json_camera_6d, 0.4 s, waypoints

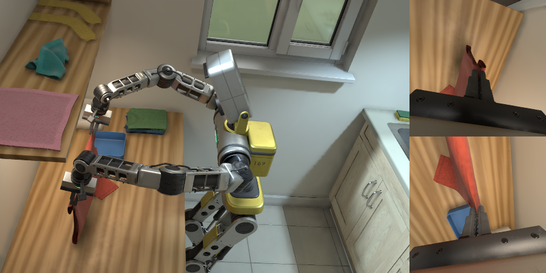R -479 -20 1770, -37 71 60, -93 -26 -26, 4. L -466 231 1475, -37 71 60, -93 -26 -27, 4. Base. Camera 2226, 14 -75 -64
{"right": {"position": [-0.479, -0.020, 1.770], "rotation": [0.033, 0.651, -0.759, -0.930, -0.258, -0.262], "gripper": 0.004}, "left": {"position": [-0.466, 0.231, 1.475], "rotation": [0.033, 0.656, -0.754, -0.929, -0.258, -0.266], "gripper": 0.004}, "base": [0.000, 0.000, 0.000]}

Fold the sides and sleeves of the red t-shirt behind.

{"right": {"position": [-0.502, -0.050, 1.744], "rotation": [0.048, 0.652, -0.756, -0.860, -0.358, -0.364], "gripper": 0.001}, "left": {"position": [-0.483, 0.202, 1.449], "rotation": [0.048, 0.658, -0.752, -0.855, -0.362, -0.371], "gripper": 0.002}, "base": [0.000, 0.000, 0.000]}
